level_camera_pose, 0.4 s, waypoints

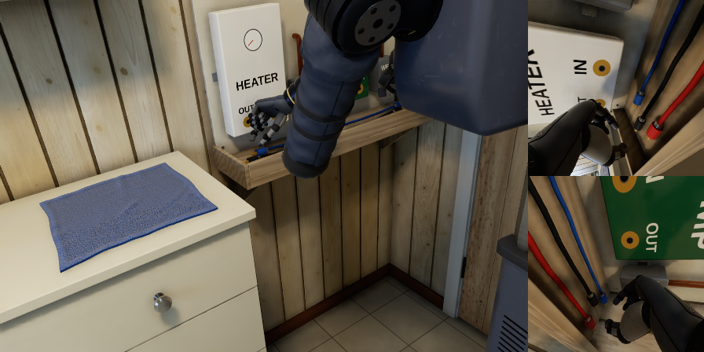R 407 406 1348, 57 72 39, -54 -3 84, 16, tips 15 25 124, 15 69 125, 6 44 74, -10 40 66, -22 39 59. L -58 406 1058, -60 72 -35, 54 3 -84, 16, tips 15 -25 125, 15 -69 125, 6 -44 74, -10 -40 66, -21 -39 60. Base. Camera 482, -4 44 90, 99 10 0
R602601587557572539446497584016t500500500i500500500m500500500r500500500l500500500 L486601514440572465554503416016t500500500i500500500m500500500r500500500l500500500 B500500500

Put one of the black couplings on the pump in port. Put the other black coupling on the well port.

R599614592559572536451497587016 L482615519440572465553504416016i500500501r500500499
